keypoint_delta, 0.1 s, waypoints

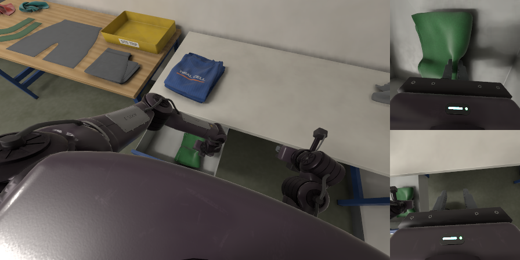R 345 539 193, 18 84 51, 94 0 -34, 40. L 22 823 301, -26 93 24, 88 34 -32, 12. Base. Head 20 62. Camera 1498, 0 88 47, 100 0 0

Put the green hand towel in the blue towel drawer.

R499500500501500500501499500 L503508499500500499510506495 B500500500 E499499
